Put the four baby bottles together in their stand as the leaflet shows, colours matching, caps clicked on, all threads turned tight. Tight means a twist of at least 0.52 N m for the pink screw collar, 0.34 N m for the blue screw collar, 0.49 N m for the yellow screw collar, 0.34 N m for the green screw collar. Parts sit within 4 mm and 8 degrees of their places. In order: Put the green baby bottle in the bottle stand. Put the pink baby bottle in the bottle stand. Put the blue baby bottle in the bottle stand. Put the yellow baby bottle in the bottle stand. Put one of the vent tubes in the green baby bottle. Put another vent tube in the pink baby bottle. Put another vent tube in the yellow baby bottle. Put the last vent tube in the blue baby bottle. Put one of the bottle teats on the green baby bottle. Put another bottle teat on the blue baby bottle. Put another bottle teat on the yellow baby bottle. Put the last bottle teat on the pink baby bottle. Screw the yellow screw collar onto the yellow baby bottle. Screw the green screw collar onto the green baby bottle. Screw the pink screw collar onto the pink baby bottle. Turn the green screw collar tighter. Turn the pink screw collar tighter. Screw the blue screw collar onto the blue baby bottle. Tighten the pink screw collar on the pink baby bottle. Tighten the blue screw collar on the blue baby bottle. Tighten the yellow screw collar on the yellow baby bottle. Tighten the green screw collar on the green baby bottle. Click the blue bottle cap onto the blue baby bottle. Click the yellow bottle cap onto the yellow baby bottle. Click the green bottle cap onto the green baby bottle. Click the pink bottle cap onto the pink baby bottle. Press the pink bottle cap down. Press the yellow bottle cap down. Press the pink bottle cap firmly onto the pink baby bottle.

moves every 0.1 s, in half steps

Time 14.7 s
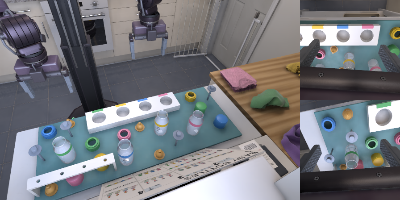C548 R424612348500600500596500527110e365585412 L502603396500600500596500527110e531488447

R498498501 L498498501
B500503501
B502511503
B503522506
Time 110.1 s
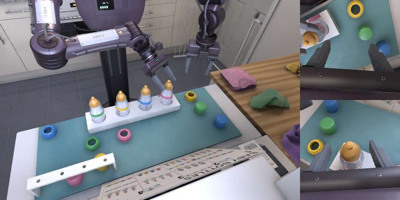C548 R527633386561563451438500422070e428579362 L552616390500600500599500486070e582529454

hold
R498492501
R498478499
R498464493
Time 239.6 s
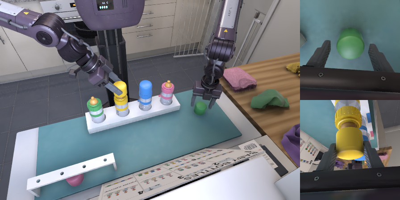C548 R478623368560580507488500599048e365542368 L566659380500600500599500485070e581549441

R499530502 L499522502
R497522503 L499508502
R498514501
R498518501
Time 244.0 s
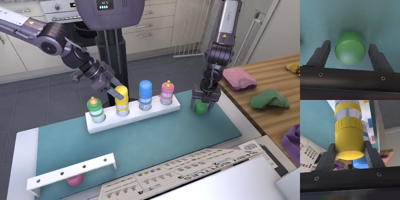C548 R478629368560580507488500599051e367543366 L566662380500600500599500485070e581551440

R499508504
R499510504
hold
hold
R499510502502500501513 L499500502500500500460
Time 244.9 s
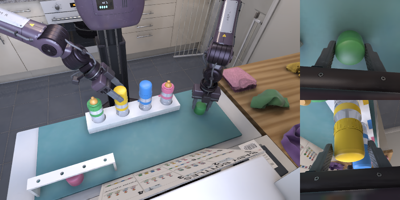C548 R478630368560580507488500599064e367544366 L566662380500600500599500485050e581551440

L499498502500500500490
R499490504 L498492501500500500490
R499480502 L494480498500500500490
R498468499 L485468494500500500490
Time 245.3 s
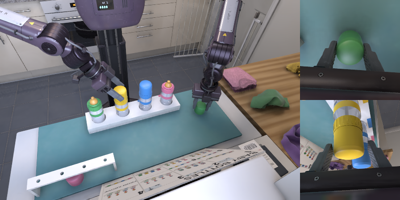C548 R478628368560580507488500599064e367543366 L565660380500600500599500485047e581550440

R496456499 L471460485
R493454494 L450456477e486478471
R491462489 L428452467
R487474480499500502500 L416450461
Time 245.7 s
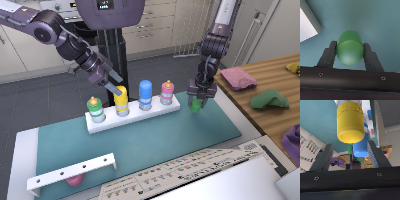C548 R477619367560580507488500599064e364540369 L555651375500600500599500485047e579546435

R480484467498500506500 L409450461
R474492455499500512500 L408450467
R466500444499500518500e516478494 L406450471e458480444
R462504439498500522500e524474490 L406450473e454478445
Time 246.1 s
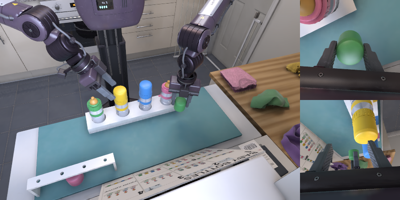C548 R472618357553585506488500599064e364537369 L535640366500600500599500485047e571542424

R461506434496500522500e527476487 L405450476e446468449
R461506434498500522500 L404448478e443460452
R461506434497500524500 L406448481e440464455
R460506436497500524500 L405450483e433458460
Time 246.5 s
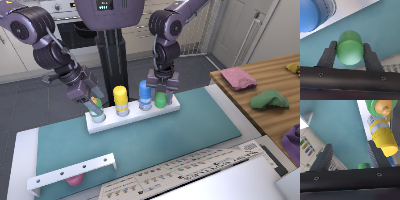C548 R463619342538592505488500599064e370532366 L514629361500600500599500485047e559534414

R460504436496500522500 L404450487e430462463
R459504434496502522500 L405450489e430470467
R461504434497502524500 L405452491e425464472
R461506434497500524500e554492478 L402460492e420470475
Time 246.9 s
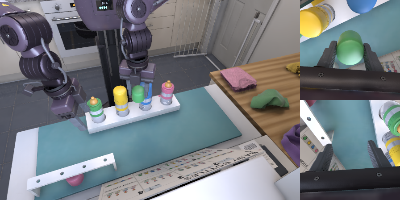C548 R454620326521598503489500599064e379528363 L492618357500600500599500485047e543525407

R461504434496500522500e550506479 L401472496e420488473
R465508442496500520500e549508481 L398484499e420502475
R472510452497500518500 L395492503e416508475
R478514467498500514500 L398500508e416512480
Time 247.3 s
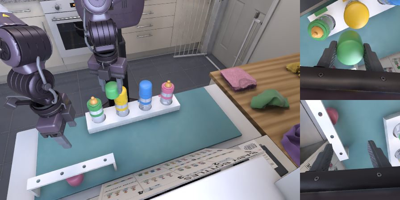C548 R446623313507600501489500599064e388529360 L469614356500600501599500485047e525524401

R487514482497500510500 L403506511
R493514494498500508500 L423510513
R497510497498500506500 L455514510
R500508500 L481516507
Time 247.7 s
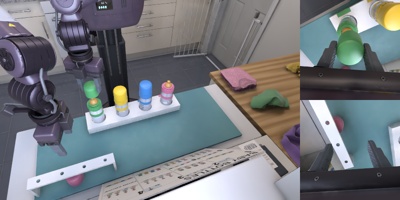C548 R444626309501600500488500599064e393529358 L452617358500600500599500485047e512527399

L494514505
L497510503
hold
hold
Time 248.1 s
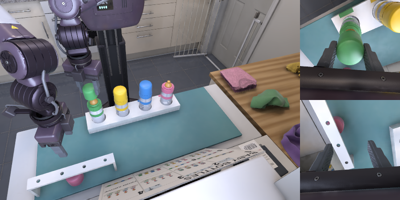C548 R444627309500600500488500599064e393530358 L451619358500600500599500485047e510528398

hold
hold
R501498502
hold
R503498503 L505500506
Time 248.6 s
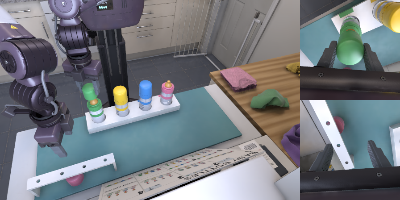C548 R444627309500600500488500599064e393530358 L451619358500600500599500485047e511528398

hold
hold
hold
R501498504 L501506502
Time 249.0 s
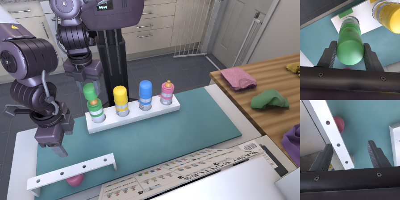C548 R444626309500600500488500599064e393530358 L452619358500600500599500485047e511528398

L501514502
L503524505
L503532505
L501534502
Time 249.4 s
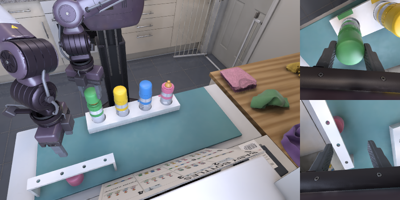C548 R444626309500600500488500599064e393530358 L452626358500600500599500485049e511532398

L501530502
L501520504
L501512502
L501512502
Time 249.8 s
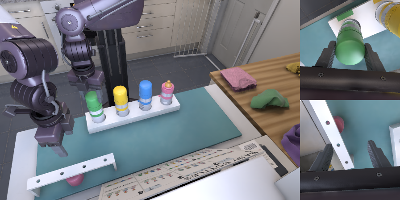C548 R444626309500600500488500599064e393530358 L452630358500600500599500485051e510535397

L503512503
L503516503e492504500
L501518502e492506500
L501520502
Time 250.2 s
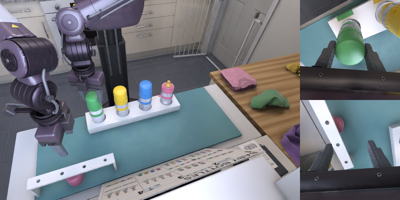C548 R444626310501600500489500599064e393530358 L452630358500600500599500485051e510534397

L503518503
L503508503
L503500503
L501492502
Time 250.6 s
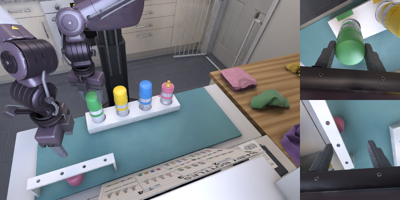C548 R444627309500600500488500599064e393530358 L452630358500600500599500485051e510534397

L501488504
L500488506
L503492505
hold
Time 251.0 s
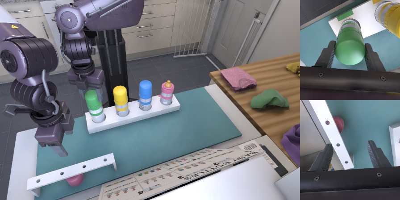C548 R444626309500600500488500599064e393530358 L452628358500600500599500485051e510533397

hold
L504502501
L506504502
L506504502
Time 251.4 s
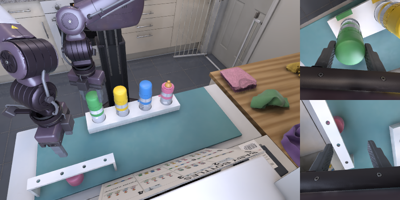C548 R444627309500600500488500599064e393530358 L452629358500600500599500485051e511534397

L503504503
L501504504
L501504504
hold
hold
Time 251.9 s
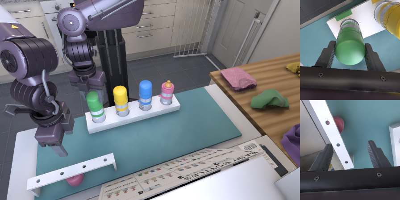C548 R444626309501600500489500599064e393530358 L452630358500600500599500485051e511534397

L501498502
L501494504
hold
L501498504
L501502502
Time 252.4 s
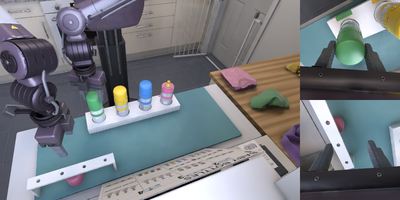C548 R444627309500600500488500599064e393530358 L452630358500600500599500485051e511534397

L501506502
hold
hold
hold
R501498502500500500506 L501504502500500500513
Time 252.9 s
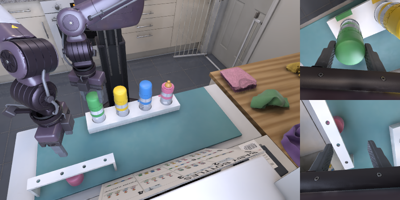C548 R444626309501600500489500599064e393530358 L452630358500600500599500485051e511534397

hold
hold
hold
hold
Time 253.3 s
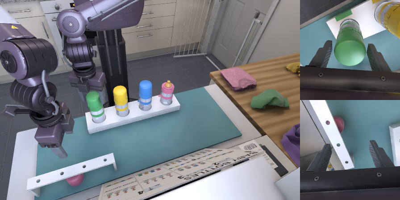C548 R444626309501600500488500599070e393530358 L452631358500600500599500485064e511535397

hold
R498502506499496502500 L501488504
R496508507498490506500 L501474504
R493512508497478510500 L505460504
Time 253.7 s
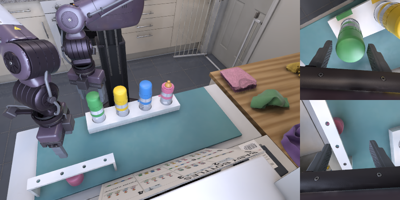C548 R443628310498600499483500598070e394530358 L452627358500600500599500485064e511533397

R491512508496468513500e521508494 L513450504
R491512508495460517500e523512492 L526454505
R492512506492454519500e526502495 L545468509
R493510504490450520500 L567482513e557480510
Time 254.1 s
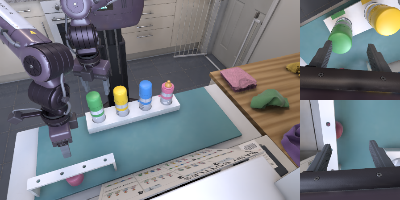C548 R441631311486599492452500588070e397530357 L460619359500600500599500485064e517528399

R493510504488450519500 L594492515e578484517
R495510503487450517500e502508499 L608498517e589490522
R493510502485450516500e490514497 L609498519e588494528
R493510502483450514500e480520496 L610498517e584494533
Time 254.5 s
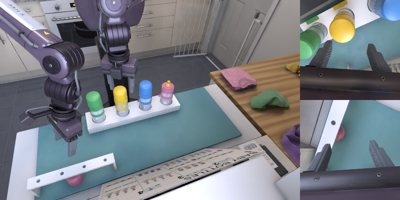C548 R440634311480595475422500563070e398530357 L483618362500600500599500485064e537525404

R496510501482450511500e470528497 L608500517e581494538
R496510501480450511500e463532500 L607500519e575496543
R498510501479450508500e457530504 L610500517e571498548
R500510500479450506500e448532508 L611500518e565498550
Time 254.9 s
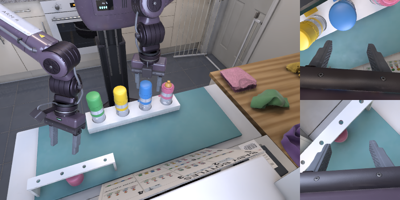C548 R439636310487588454404500529070e388536358 L507619366500600500599500485064e554523414

R502508501479450506500e438538513 L610502517e558500550
R501508502478450504500e429538521 L610504517e554504551
R501510502477450500500e418538532 L608506517e548506551
R501512502478450498500e412542545 L608506517e542506550
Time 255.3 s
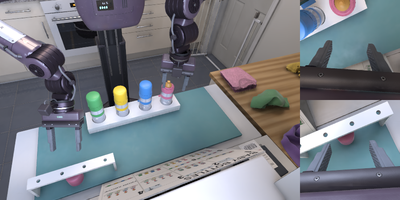C548 R440639310506579439400500491070e373544363 L531620369499600500599501485064e567524427

R503516505478448496500e409548555 L610506517e538508549
R501520504483456495500e429546552 L606508516e533506545
R498530501488472497500e459540532 L601512517
R500534494493486496500 L582514513
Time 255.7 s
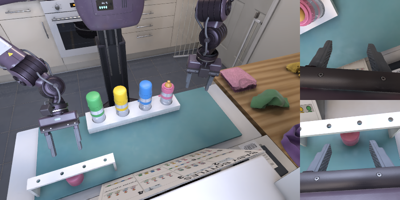C548 R439644310524572435406499465070e357553373 L554622373500600500599500485064e575525438

R505532489497494497500 L550518508
R506524487 L524520503
R505516491 L510516501
R501508496 L503508503
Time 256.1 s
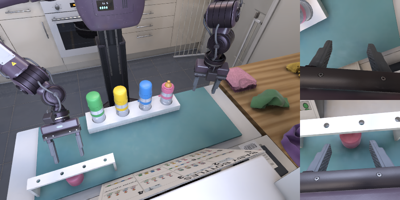C548 R441649307526571435407500463070e359555371 L559626373500600500599500485064e577528440

hold
R499498502 L499500504
L499500504
hold
hold
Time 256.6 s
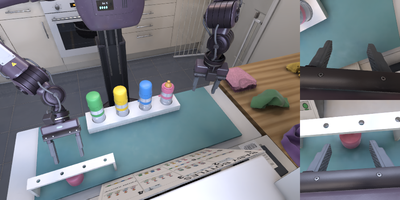C548 R441650307526571435407500463070e360556371 L559626373500600500599500485064e577528440

hold
R498498501 L498498501
hold
hold
hold
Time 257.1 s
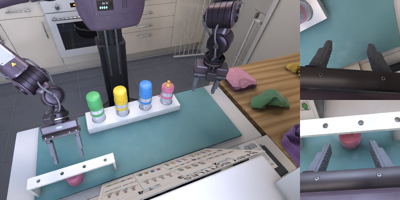C548 R440650307526571435407500463070e360556371 L559626373500600500599500485064e577528440

R502506494
R506516487
R511526478
R515534471 L499500502
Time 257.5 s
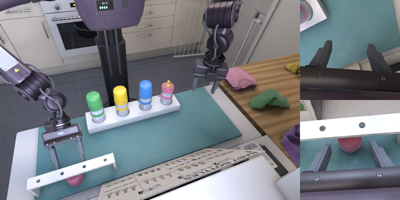C548 R442654303526571435407500463070e363557369 L559626373500600500599500485064e577528440

R513534468
R510530472
R508518481 L499498504
R504510493
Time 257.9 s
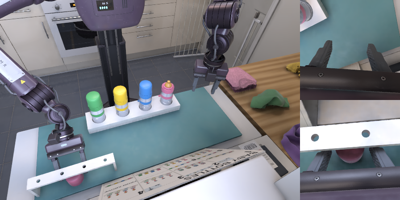C548 R444660297526571435407500463070e369561365 L559626373500600500599500485064e577528440

R501504498
hold
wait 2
R501498502500500500460
R501498502500500500460
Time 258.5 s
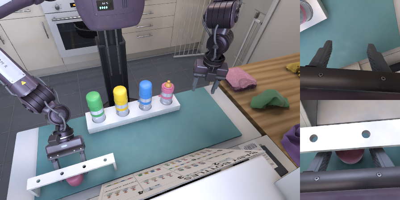C548 R444661297526571435407500463070e370561364 L559626373500600500599500485064e577528440

R499498502500500500460
R499498502500500500460
R499498502500500500460
R499498502500500500490
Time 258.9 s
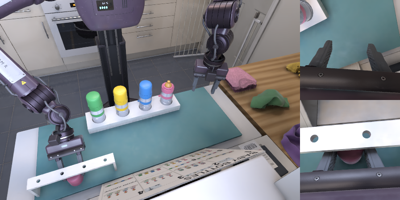C548 R444661297526571435407500463047e370561364 L559626373500600500599500485064e577528440

R497496512500500500490
R491492524500500500490
R481488544500500500490
R475484566e456500531
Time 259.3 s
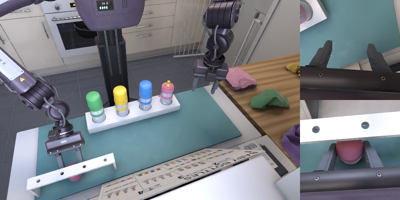C548 R442659302526571435407500463047e366560367 L559626373500600500599500485064e577528440

R476478568
R483474551
R498456535498496499500
R515430527500492500500
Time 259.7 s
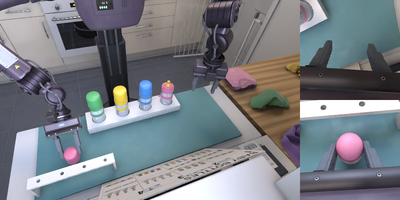C548 R439653314527571435407500462047e357558374 L558626373500600500599500485064e577528440

R529416529500490500500
R540416535500490500500
R552424542500488500500
R564432552500488500500
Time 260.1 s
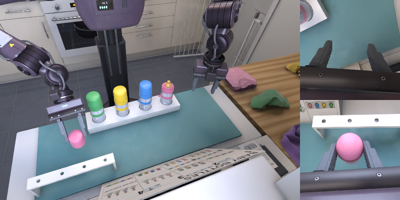C548 R447635321532571437411500455047e354554377 L558626373500600500599500485064e577528440

R572442559499488502500e540482462
R576454562499486502500e551482454
R579462565500486500500e562484451
R582466568500488500500
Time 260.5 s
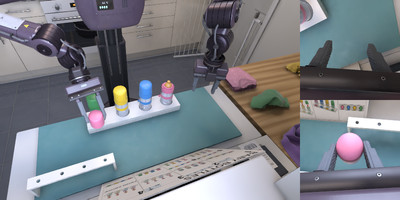C548 R464625334538571441416500446047e363550368 L559626373500600500599500485064e577528439

R584466570500488500500
R584468570500488500500
R584470570502486501500
R584470570502486501500e616476467
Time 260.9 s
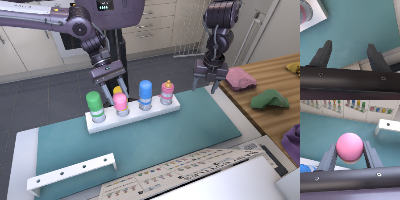C548 R482618350544571445422500438047e385548357 L559626373500600500599500485064e577528440

R583474572500488500500e628468477
R583478572498488499500e626474489
R585484573500488500500e622470502
R585490573500486500500e618456516
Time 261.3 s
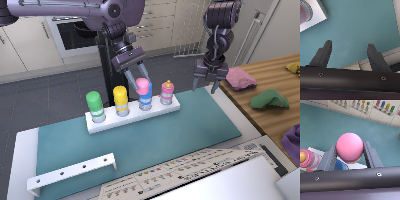C548 R501613365549571449428500431047e414541355 L559626373500600500599500485064e577528440

R583496574500486500500e609462526
R583498574501486498500
R576500568501488498500
R562506558500490500500
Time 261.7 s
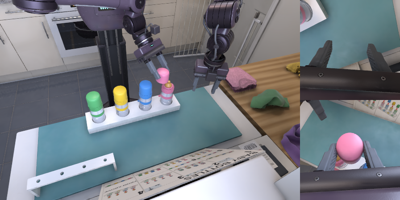C548 R520613380554571454435500424047e436537361 L559626373500600500599500485064e577528440

R542510541500492500500
R519514520
R504516507
R499514504
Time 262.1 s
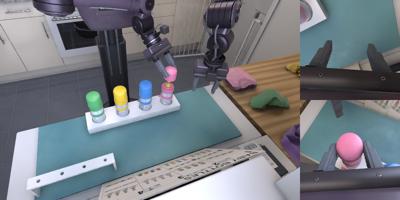C548 R526616386555571456438500422047e443540364 L559626373500600500599500485064e577528440

R499508504
hold
hold
hold
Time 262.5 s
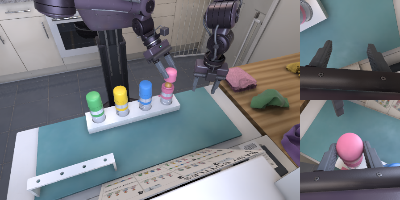C548 R527618386555571456438500422047e444540364 L559626373500600500599500485064e577528440

hold
hold
R496498501
R494498500
hold
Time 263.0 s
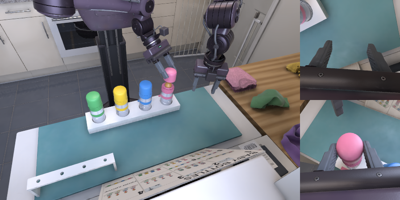C548 R526618386555571456438500422047e443540364 L559626373500600500599500485064e577528440

hold
hold
R497506503
R496516505
R497526503
